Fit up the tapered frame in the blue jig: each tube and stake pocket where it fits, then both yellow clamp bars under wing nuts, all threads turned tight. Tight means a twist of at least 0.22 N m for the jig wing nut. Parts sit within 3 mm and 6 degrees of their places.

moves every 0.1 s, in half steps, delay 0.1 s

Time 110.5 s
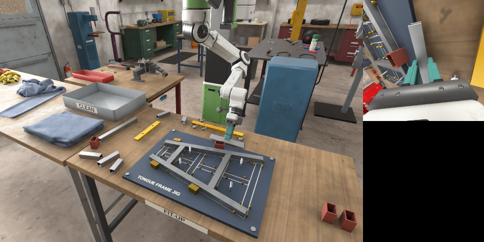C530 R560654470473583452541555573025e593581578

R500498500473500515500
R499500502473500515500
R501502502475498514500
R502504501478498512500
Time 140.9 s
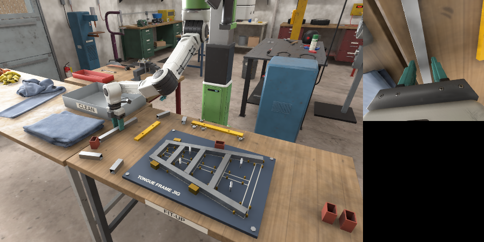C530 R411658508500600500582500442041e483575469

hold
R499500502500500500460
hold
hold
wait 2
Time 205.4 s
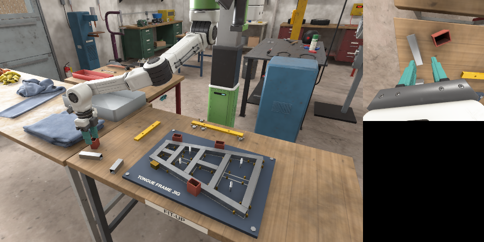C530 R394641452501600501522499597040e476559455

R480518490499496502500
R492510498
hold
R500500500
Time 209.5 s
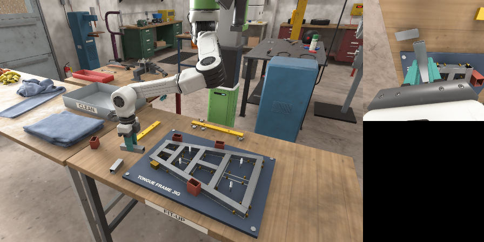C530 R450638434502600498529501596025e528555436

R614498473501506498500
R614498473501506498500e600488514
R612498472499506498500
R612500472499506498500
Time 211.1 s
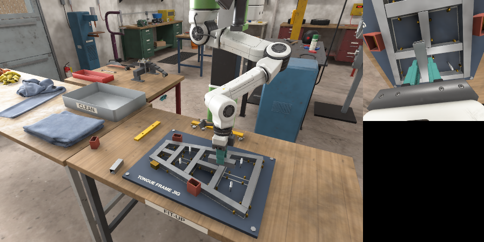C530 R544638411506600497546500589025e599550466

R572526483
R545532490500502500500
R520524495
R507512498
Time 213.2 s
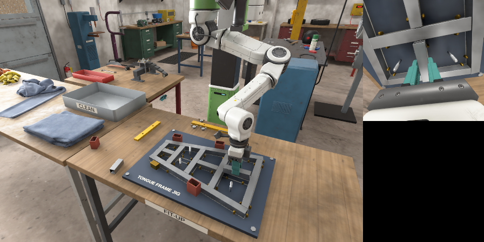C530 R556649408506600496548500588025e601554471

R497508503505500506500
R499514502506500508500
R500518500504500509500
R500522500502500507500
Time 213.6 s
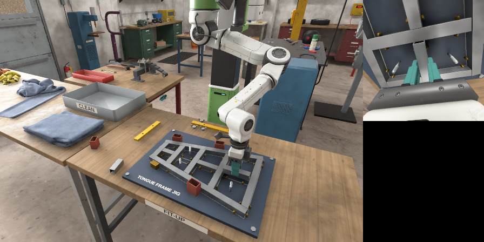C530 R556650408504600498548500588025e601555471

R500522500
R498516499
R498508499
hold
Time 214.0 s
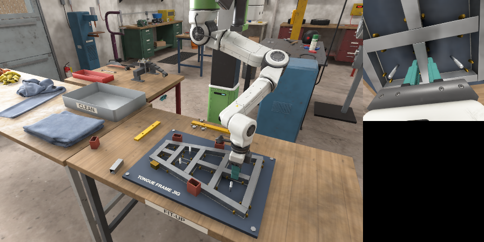C530 R556655408501600499548500588025e600558471

hold
R499500502500500500516
hold
hold
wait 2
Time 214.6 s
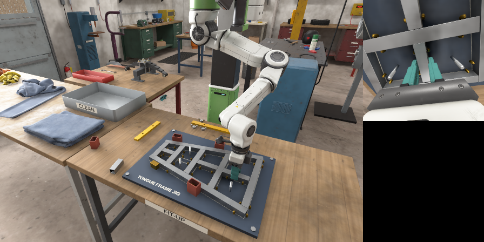C530 R556655408500600500548500588032e600558471

hold
hold
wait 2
R500486500
R498472499
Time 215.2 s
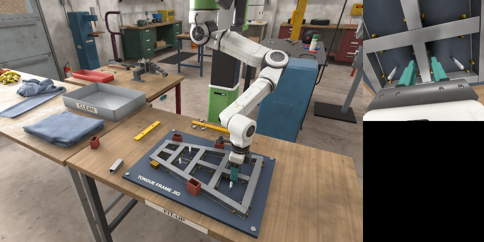C530 R556655408501600500548500588041e600558471

R491448502500504500500
R476434505500508500500
R447436510500516500500
R417454513502526501500e481482472
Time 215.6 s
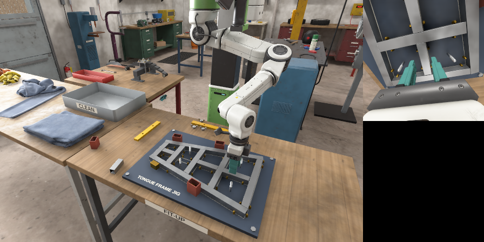C530 R553644408501600499552500586041e602552471

R397476518502532501500
R392490519500532500500
R392498519500534500500
R391500518500534500500
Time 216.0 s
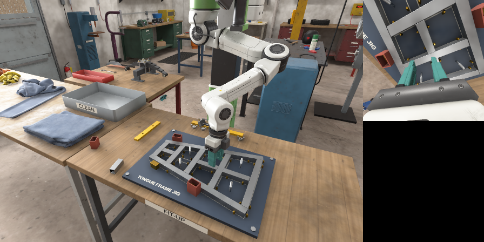C530 R532639412501600499569500572041e596550463

R391500518500534500500
R392500521500534500500e435512452
R392498519502534501500e432514455
R392500519502532501500
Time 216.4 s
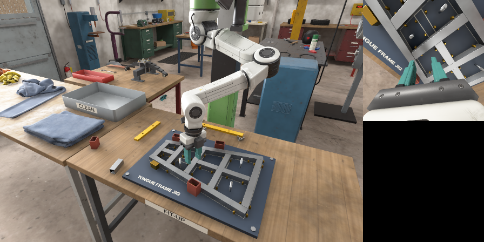C530 R510639416501600499585500553041e583551453

R393500517499532502500
R392500519499534502500
R391498518500534500500
R391498518500534500500
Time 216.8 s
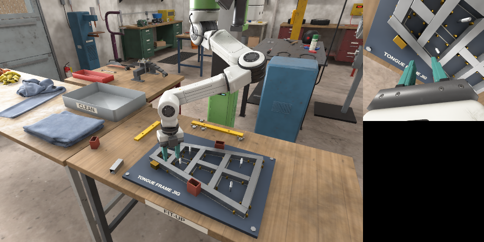C530 R487640419500600500595500531041e567553444

R392498519500534500500
R392500519500532500500e406508479
R392500519499532502500e404510485
R392500519499534502500e401508490
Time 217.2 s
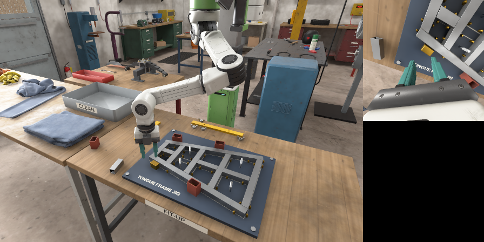C530 R465640423501600500600499508041e547554438

R393498517500534500500
R392502519500532500500
R399506517500530500500
R410510516499528502500
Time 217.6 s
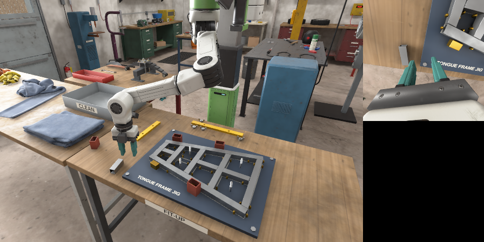C530 R445640426501600500599499487041e526554436

R430516511499522502500
R454520509499516502500
R476518505
R491510502
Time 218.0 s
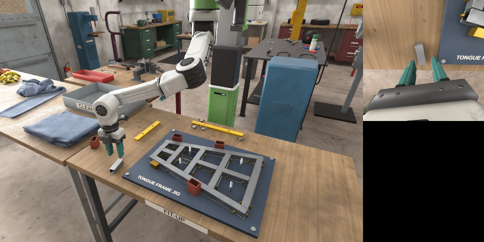C530 R429644429500600500595500470041e511556439

hold
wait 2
R498512501
R495524503
R493542502
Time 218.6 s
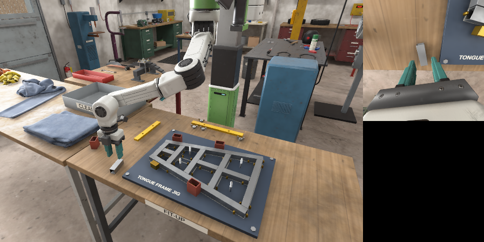C530 R429645429500600500595500470041e509557439

R496554501
R498554501
R499542502
R500522500
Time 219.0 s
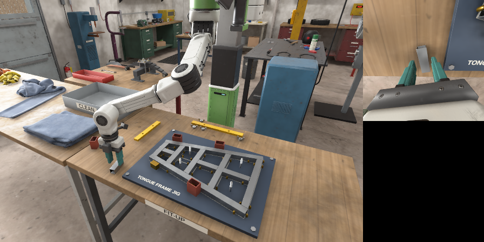C530 R428654429500600500595500470041e506563442

R500510500
hold
hold
hold
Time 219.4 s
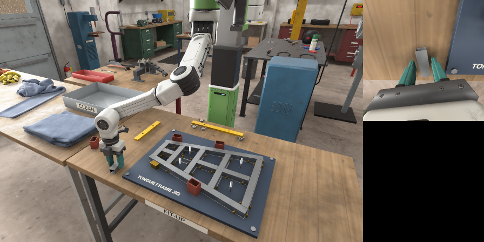C530 R428659429500600500595500470041e505565443

R500498500500500500460
hold
hold
hold
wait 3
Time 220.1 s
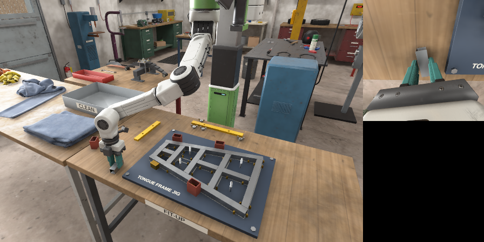C530 R428658429500600500595500470025e505565443

hold
R500494500
R500482500
R502460501
R506434502500498500500e522470483
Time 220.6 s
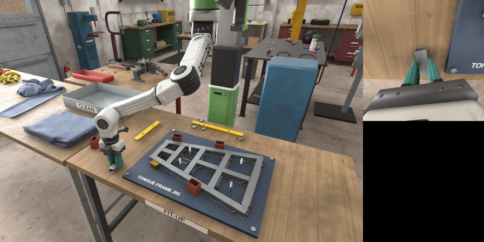C530 R428658429500600500595500470024e506564443

R523420500499490498500
R545422503499478498500
R563438506499468498500
R573462507501462498500
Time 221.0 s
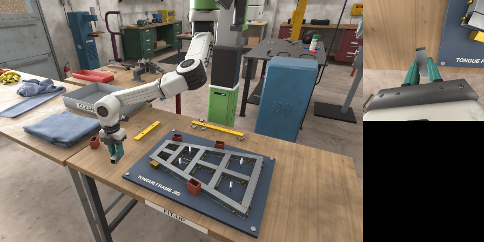C530 R432643429500600499597499477024e513556438

R575482507501462498500
R574492505499462498500
R573498507499462498500
R573500507499462498500
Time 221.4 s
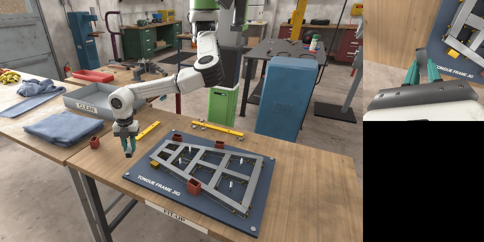C530 R447637431502600498600498504024e528554436

R575500507499464498500e569512507
R573498507497464497500
R573500507496462499500
R573500507496462499500
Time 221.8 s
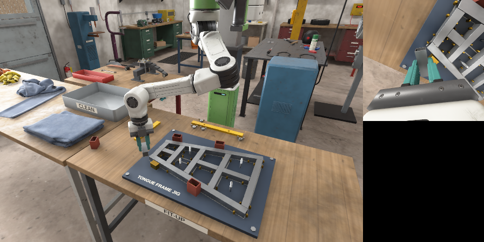C530 R463637432504600498595497530024e543555437

R575500507499464498500
R573498507499464498500
R573498507496464499500
R571500506496462499500
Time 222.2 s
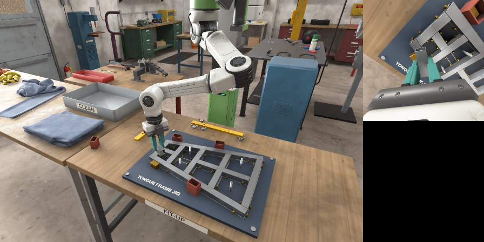C530 R478637433506600497584497554024e557556441

R571500506496462499500
R573502507496464499500e567510534
R571506506496466499500e564514537
R567514507496466499500
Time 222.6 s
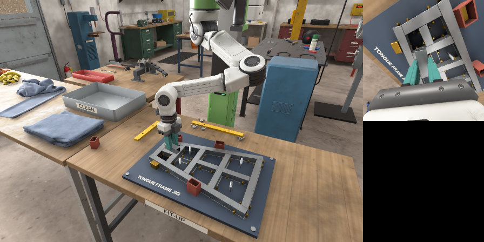C530 R493638435507600496566499575024e571557447

R555524505498472499500
R539532503498482499500
R521530500498490499500
R508518502
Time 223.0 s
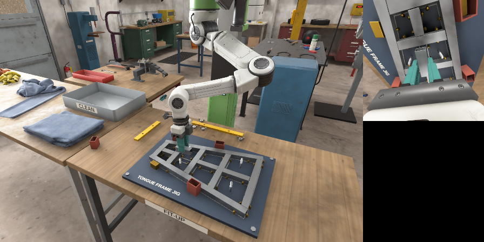C530 R504642436508600495550500586024e581561454

R502506501
hold
R500500500
hold
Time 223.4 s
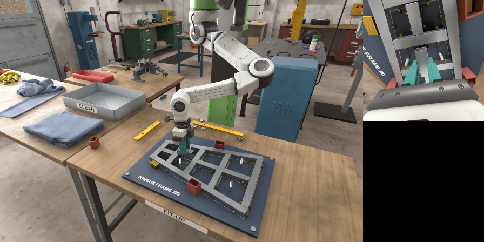C530 R505645436508600495549500587024e581562455

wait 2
R500506500
R501514498502498501500
R500516500
R499512502500500500500
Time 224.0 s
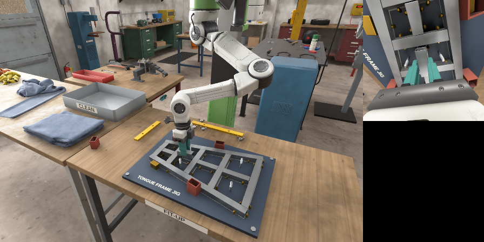C530 R505647435508600496548500588024e581563455

R497506503
R493504504
R495504503501500504500
R499506502504500507500
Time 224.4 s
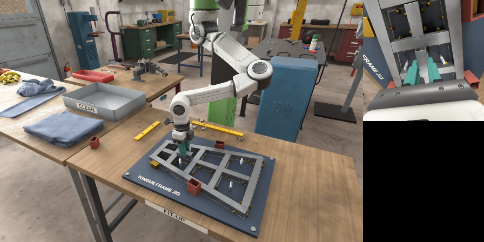C530 R505649436508600495548500588024e580564455

R502512499507500512500
R502518499507500512500
R502522499504500507500
R502522501
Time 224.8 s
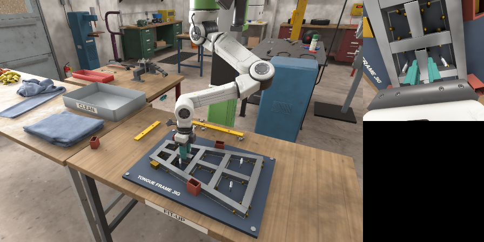C530 R505652436501600499548500587024e583566458

R500516500
R500508500
hold
hold
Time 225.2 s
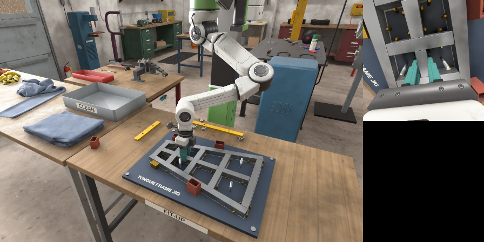C530 R505655436500600500548500588024e583567458

R500500500500500500516
hold
hold
hold
hold
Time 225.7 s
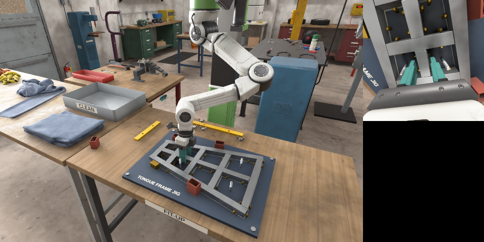C530 R505655436500600500548500588040e583568458

hold
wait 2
R500486500500500500506
R500470500
R493446502500502500500e508476494
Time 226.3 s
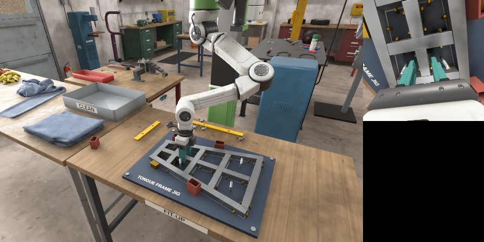C530 R505653436500600500548500588040e583567458

R479428506502506501500e500470485
R452428515500514500500
R422444523500520500500
R402468530500526500500
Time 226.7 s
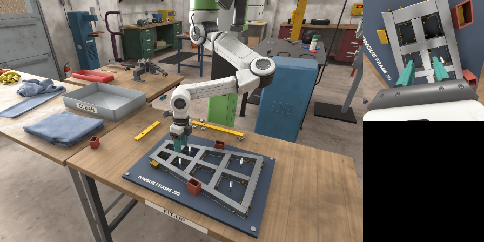C530 R500641437500600500552500585046e582561455

R395484532500528500500
R392496533500528500500
R394500534500528500500e395516465
R394500534500530500500
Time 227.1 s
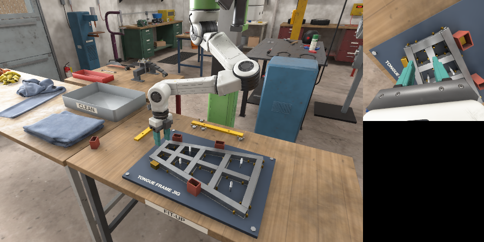C530 R477637444500600500569500572046e564561445

R393498531500530500500
R393500531500530500500
R392500533500528500500
R392500533499528502500
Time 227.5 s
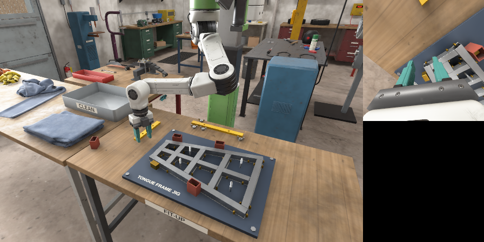C530 R455637451501600500583499555046e541562439

R393498531499528502500e393504504
R393498531500530500500
R392500533500530500500
R392498533499530502500
